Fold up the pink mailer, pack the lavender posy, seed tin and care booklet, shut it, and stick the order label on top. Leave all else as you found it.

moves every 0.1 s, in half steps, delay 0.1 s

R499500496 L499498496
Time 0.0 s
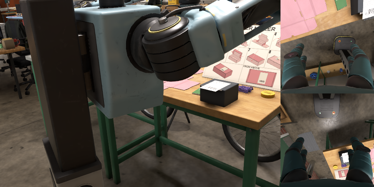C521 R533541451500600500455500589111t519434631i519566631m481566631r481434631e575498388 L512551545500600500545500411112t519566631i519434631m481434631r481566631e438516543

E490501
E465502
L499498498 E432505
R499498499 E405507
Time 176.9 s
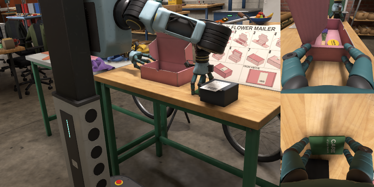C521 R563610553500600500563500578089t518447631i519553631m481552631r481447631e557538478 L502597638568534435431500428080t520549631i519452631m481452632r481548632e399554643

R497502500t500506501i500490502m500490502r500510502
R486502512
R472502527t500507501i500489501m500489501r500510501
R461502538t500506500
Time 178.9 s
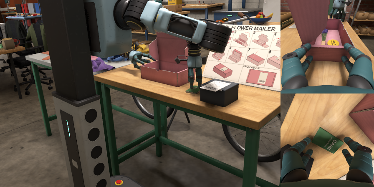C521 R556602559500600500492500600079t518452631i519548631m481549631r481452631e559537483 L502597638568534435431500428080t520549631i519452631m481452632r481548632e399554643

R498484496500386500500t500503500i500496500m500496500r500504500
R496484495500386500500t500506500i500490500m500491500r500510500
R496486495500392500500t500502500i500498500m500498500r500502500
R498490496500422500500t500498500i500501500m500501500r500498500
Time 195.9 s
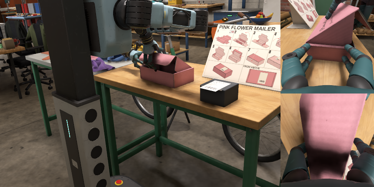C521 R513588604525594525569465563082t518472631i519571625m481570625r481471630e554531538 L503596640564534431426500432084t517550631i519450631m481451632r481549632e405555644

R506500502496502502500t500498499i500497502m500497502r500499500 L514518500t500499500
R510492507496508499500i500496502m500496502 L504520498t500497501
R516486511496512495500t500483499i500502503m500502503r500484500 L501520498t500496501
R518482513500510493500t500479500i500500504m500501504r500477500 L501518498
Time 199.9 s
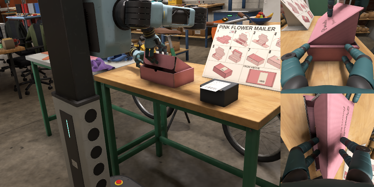C521 R516582607526595520573467560051t518472631i519540631m481541631r481472631e554528540 L505597640559533426422500438086t518551631i519449631m481451632r481549632e410556644

R504512501493498510500i500501500 L503512500t496487501i500505501
R503514500493498510500
R501518498e501498498
R498518496499500502500e500498500 Li500505501
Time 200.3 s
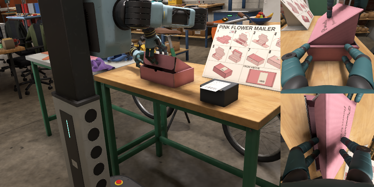C521 R516583607522596518574472562054t518472631i519542631m481542631r481472631e554528540 L505597640559533426422500438084t518550631i519450631m481451632r481549632e410556644

R498518496501500498500i500498500e500500500 Lt497487501
R498516496i500497500m500497500r500504499e497508500
Rt500503500i500494500m500495500r500506499e497508500
Ri500493500m500493500r500508498
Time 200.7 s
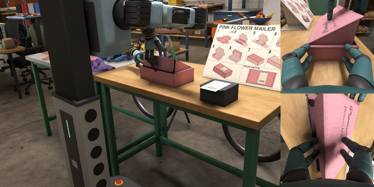C521 R515585606523595519573470561055t518471631i519543631m481543631r481471631e554528540 L505597640559534426422500438084t518550631i519450631m481451632r481549632e410556644

Rm500494500r500507499
Ri500495500m500496500r500505499 Lt497487500
Ri500496501m500497501r500504500 Li500505500
Rt500501500i500497501r500503500
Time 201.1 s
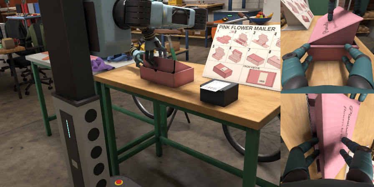C521 R515586606523595519573470561054t518472631i519543631m481543631r481472631e554529540 L505597640559534426422500438084t518550631i519450631m481451632r481549632e410556644

R503506500m500498501r500502500
R503512500i500498501m500498500 Li500506500
R495516494500502500500t500501500i500499500m500499500r500501500
R481518482503502495500i500499500m500499500r500501500 Lt498488500
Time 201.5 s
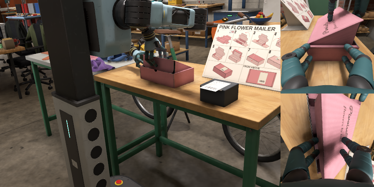C521 R515586606524595519573470561055t518471631i519543631m481543631r481471631e554529540 L505597640559534426422500438084t518550631i519449631m481451632r481549632e410556644

R473520476t500499500i500502500m500502500r500499500 Lt498488501
R474522477500500500500t500498500i500501500m500501500r500498500
R481524485494500508500 Lt498489501
R490526490487500515500 Li500505501
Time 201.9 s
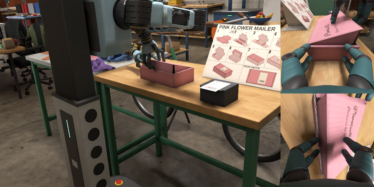C521 R511589603525595520573468560063t518470631i519549631m481549631r481470631e553531540 L505597640559534426422500438083t519549631i519450631m481451632r481549632e410556644

R496526495485500519500
R498524496486500517500i500496501m500496501 Lt497489501
R500522497491500513500
R500520497i500495501m500496501
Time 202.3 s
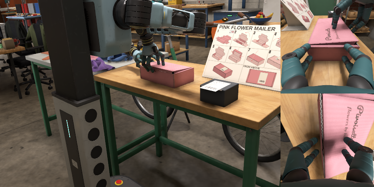C521 R510593602517598513575479562062t518469632i519548631m481548631r481469631e553533539 L505597640559534426422500438082t519549631i519451631m481451632r481549632e410556644

R500516497i500495500m500496501 Lt497490501
R500512497m500495500
R500494497
R496462495i500495500e505478503 Li500504500
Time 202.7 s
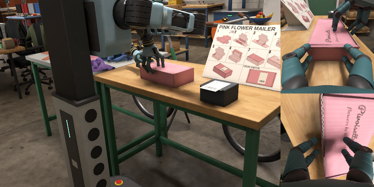C521 R510594602516598513576479562062t518469632i519547631m481548631r481469631e552534539 L505597640559534426422500438082t519549631i519450631m481451632r481549632e410556644

R496444495
R498450496t500494500i500498500r500495500
Ri500497500m500498500
Ri500495501m500495500
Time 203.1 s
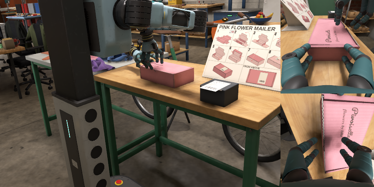C521 R509587602515598512576480562061t518465632i519543631m481543631r481466631e553530539 L505597640559534426422500438082t519549631i519451631m481451632r481549632e410556644

R501498498i500493501m500493500 Lt497491501i500504501
Ri500495500 Li500503501
hold
R501494498e499492502 L504504498t496491501e496494499
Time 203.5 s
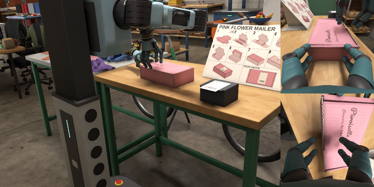C521 R509587601515598512576481562057t518464632i519537631m481537631r481464631e553530540 L505597640559534426422500438082t519549631i519451631m481451632r481549632e410556644

R501480498i500499500e499478502 L504490498e498480499
R501462498e499462502 L504472498e496462499
R501442498e499448502 L501450498e494448501
R500434497e499442502 L500436497t498498500i500499499e494442501
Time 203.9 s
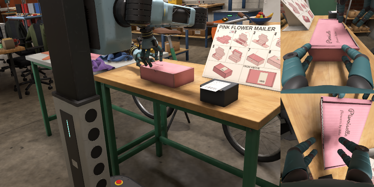C521 R510582602515598512576481562056t518464632i519536631m481536631r481464631e553525540 L506594640559535427422501437072t515542632i519453632m481451632r481549632e409552644

R498432496e499440502 L498432496t502506499i500497499e494440501
R498440496e499444502 L498436496t503508499e500444500
R500446497e500446500 L500444497t503507499e503446500
R501448498e500446500 L500446497t502504499e503446500
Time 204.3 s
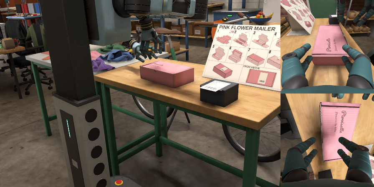C521 R509572602515598512576481562056t518464632i519536631m481536631r481464631e553516540 L505583640560535428422502437081t517548631i519450631m481451632r481549632e408542644

R501446496e500446500 L500446497t501502500e503446500
R501446496e500446500 L500446497t501501500e503446500
R498450496e499448502 L500450497e506448499
R500462497e497456500 L500462497e510456497
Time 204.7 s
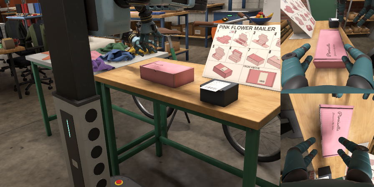C521 R510563602515598512576481562056t518464632i519536631m481536631r481464631e554507540 L505575640560535428422502437083t518550631i519450631m481451632r481549632e408534644

Le510472497
hold
hold
hold
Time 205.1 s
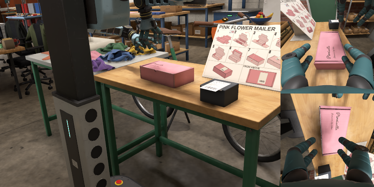C521 R510561602515598512576481562056t518464632i519536631m481536631r481464631e553504540 L505572640559535428422501437083t519550631i519450631m481451632r481549632e409530644

hold
R541522473506500492500t500509500i500490500m500491500r500510500 L506498492510500507500t500495500i500506500m500503499r500497499
R584544449514500483500t500512500i500488500m500488500r500512500 L514498488517500514500
R622562427519500477500t500512500i500488500m500488500r500512500 L520498485525500520500t500495500m500504499r500497499
R633566418523500474500t500503499i500497499m500497499r500504499 L524498483528500522500t500495500i500505500m500505500r500495500
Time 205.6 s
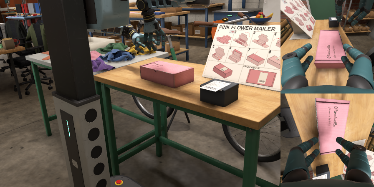C521 R520566597522596517574472561036t518474632i519526631m481527631r481474632e558505530 L507573639557543430422501437074t519545631i519455631m481453631r481546631e409528645

R632568409521500473500t500506498i500491498m500491498r500509498e540500362 L524500483530500523500t500495500i500506500m500506500r500494500
R619568400522500472500t500503499i500498499m500497499r500503499 L521500483530498523500t500495500m500506500r500494500
R583558378523500470500t500506499i500493499m500492499r500507499 L522500486530498523500t500495500i500505500m500505500r500495500
R546548354525500468500t500501501i500499501m500499501r500500501 L521500488530498523500t500495500i500505500m500505500r500495500
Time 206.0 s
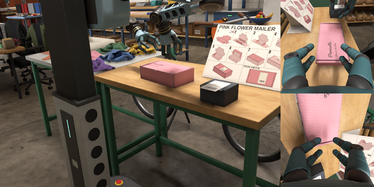C521 R540577582536589529569454556026t518479630i519521630m481522630r481479630e564506507 L511573637551561439422501437063t519540631i519460631m481459631r481541631e411525647

R510536336525500468500t500501500i500497500m500497500r500504500 L520500485529500525500t500495500i500505500m500505500r500495500
R490530329525500468500t500499501i500501501m500501501r500499501 L521500483529500525500t500495500i500505500m500505500r500495500
R478526329525500471500r500498500e447512338 L521500483529500525500t500495500i500505500m500505500r500495500
R477524330525502471500e431502337 L523500484530500523500t500495500i500505500m500505500r500495500
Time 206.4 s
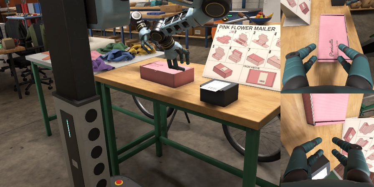C521 R541582556550577540559436549025t518479631i519520631m481520631r481481631e560509481 L514574635541576450422500437052t519534631i519466631m481465631r481535631e417522649

R484524328526502470500r500498500e421484347 L523500484530500523500t500495500i500505500m500505500r500495500
R495526326527500465500e429466375 L522500486530500523500t500495500i500505500m500505500r500495500
R517526329531496459500e439464409 L522500486530500523500t500495500i500505500m500505500r500495500
R537528333538490453500 L522502486530500523500t500495500i500505500m500505500r500495500
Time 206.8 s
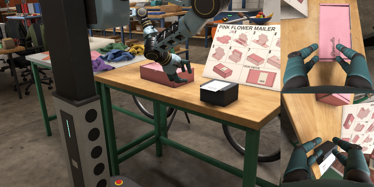C521 R541586529563560550547420537025t518479631i519521631m481521631r481479631e548505459 L517575633530588463422500437040t519528631i519471631m481470631r481530631e425519650

R556530336540488450500 L524502487530498523500t500495500i500505500m500505500r500495500
R561526350542486451500 L521502488528498522500t500495500i500505500m500505500r500495500
R545518394531488466500 L516500491520500517500t500495500i500505500m500505500r500495500
R523508443 Lt500495500i500505500m500505500r500495500
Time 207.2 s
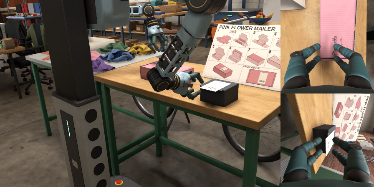C521 R550590505570531564522405521025t518479631i519521631m481521631r481479631e545506456 L521575631519595477422500437029t519522631i519477631m481475631r481525631e434517649

L500500500505500503500t500495500i500505500m500505500r500495500
R500498497 L496500499t500495500i500505500m500505500r500495500
Lt500495500i500505500m500505500r500495500
Lt500495500i500505500m500505500r500495500
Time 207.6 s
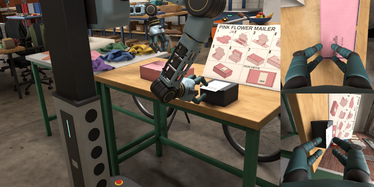C521 R551590502570526566519404518025t518479631i519521631m481521631r481479631e545507457 L521575631518596479423500437017t519516631i519482631m481481631r481519631e436517649

L498498499t500495500i500505500m500505500r500495500
Lt500495500i500505500m500505500r500495500
Lt500495500i500505500m500505500r500495500
Lt500495500i500505500m500505500r500495500
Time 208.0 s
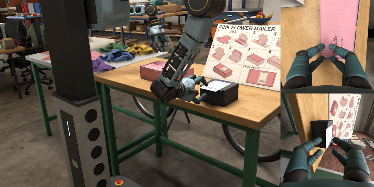C521 R552590502571526566519404518025t518479631i519521631m481521631r481479631e545508457 L521575631517596479422500437006t519510631i519488631m481486631r481514631e436517649

Lt500495500i500505500m500505500r500495500
R500500503 Lt500496500i500505500m500505500r500495500
R522506520 Li500505500m500505500r500495500
R547512540t500503500i500497500m500497500r500503500 Li500505500m500505500r500495500
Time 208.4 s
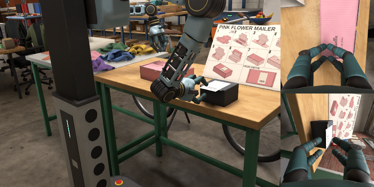C521 R552591503571526566519404518025t518479631i519521631m481521631r481479631e545508457 L521575631518596479422500437000t519506631i519492632m481492631r481508631e436517649

R554516548t500504499i500495499m500495499r500505499 Lt500497499i500504498m500503499r500497499
R546514542t500504500i500497500m500496500r500503500 Lt500495498i500506497m500505498r500495498
R529508528t500504500i500496500m500496500r500504500 Li500506497
R516504516t500502499i500496499m500496499r500503499
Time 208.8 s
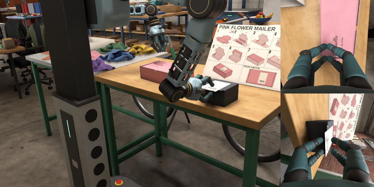C521 R560593510571526566519403518017t518483631i519517631m481517631r481483631e546508458 L522575631517596479422500437000t519505631i519493631m481493631r481507631e436517649

Rt500502500i500498500m500498500r500502500
Rt500503499i500496499m500496499r500503499
Rt500500501i500500501m500500501r500501501
Rt500502499i500496499m500496499r500503499 Lt500496498
Rt500502501i500498501m500498501r500501501
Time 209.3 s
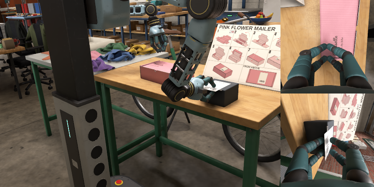C521 R561593511571526566519404518012t518485631i519514631m481513631r481486630e546508459 L521575631518596479422500437000t519505631i519493631m481493631r481507631e436517649

Rt500504500i500496500m500496500r500503500 Lt500497498
Rt500503501i500497501m500496501r500503501 Li500505497
Rt500505500i500496500m500495500r500504500
Rt500505500i500496500m500495500r500504500 Li500505498
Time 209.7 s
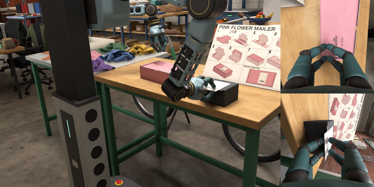C521 R561593511571526566519404518004t518490631i519510631m481509631r481489631e546508459 L521575631518596479422500437000t519505631i519493631m481493631r481507631e436517649

Rt500505500i500495500m500495500r500504500
Rt500504500r500504500 Li500505498
Ri500501500m500500499r500504501
Rt500502499i500498499m500497499r500501500 Lt500498499
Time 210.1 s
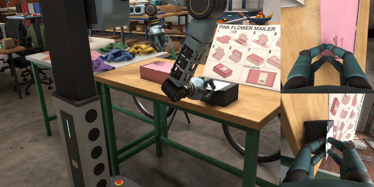C521 R561593511571526566519404518000t518493632i519508632m481507632r481492631e546508459 L521575631518596479422500437000t519505631i519493631m481493631r481507631e436517649

Rt500506497i500491496m500490496r500506497 Li500504498
Rt500509495i500484492m500483492r500511494
R497498500t500511494i500481490m500481490r500515492
R496486499i500483491
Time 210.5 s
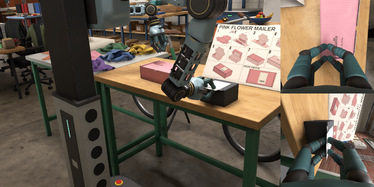C521 R561593511571526566519403518000t518494631i519507631m481506631r481493631e546508459 L521575631518596479422500437000t519505631i519493631m481493631r481507631e436517649

R494472498
R491444496t500510495i500484492
R487420494501500498500m500483491
R489428495
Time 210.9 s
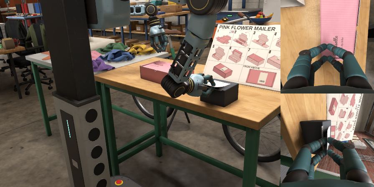C521 R561587510571527566519404518000t518495630i519506631m481505631r481494630e545502455 L522575631517596479422500437000t519505631i519493631m481493631r481507631e435517649

R494452498 Lm500504498
hold
hold
Lt500498499r500496498
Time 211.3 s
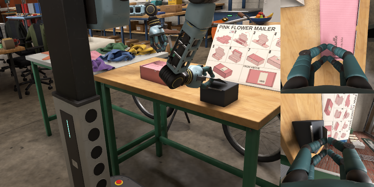C521 R560581510571526566519403518000t518495630i519506631m481505631r481494630e544497453 L521575631518596479422500437000t519505631i519493631m481494631r481507631e436517649

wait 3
R496498499 Li500503498
R496498499
hold
hold
R470484540506508492500 Lm500503498
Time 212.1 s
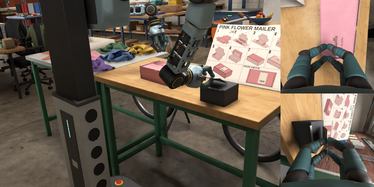C521 R560581510571526566519403518000t518495630i519506631m481505631r481494630e544497453 L521575631518596479422500437000t519505631i519492630m481494631r481506631e436517649

R445470581511514488500
R432468621511514488500 Lr500497498
R436476641
R443486648501504498500
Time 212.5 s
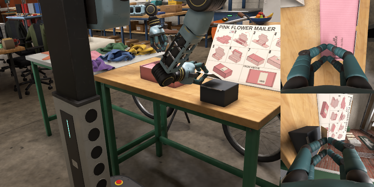C521 R553577522576519562515402512000t518495630i519506631m481505631r481494630e546508459 L521575631518596479422500437000t519505631i519492630m481493630r481506630e436517649

R448490651499500502500
R448492654498498503500
R450494655498498503500e506592599
R450494655497498505500e498590611
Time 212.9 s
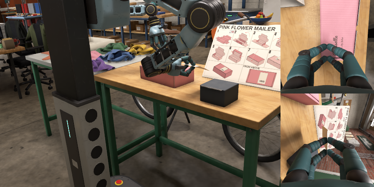C521 R545576546577519561515402512000t518495630i519506631m481505631r481494630e548524471 L521575631518596479422500437000t519505631i519492630m481493630r481507630e436517649

R450494655e492584619
R450494655497498505500e481576621
R448496654497498505500t500509496e472568624
R443500651495500507500e462560627
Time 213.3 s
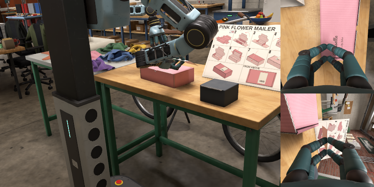C521 R537575571576522561517402514000t518495630i519506631m481505631r481494630e545537491 L521575631518596479423500437000t519505631i519492630m481493630r481507630e435517649

R438508645494500508500e452554625 L502500494502500501500
R432528625491498513500e442546614 L522506469508500506500
R428548599486498517500e439540591 L546512442515500513500
R443556557e450528558 L565518418522500518500e612492449
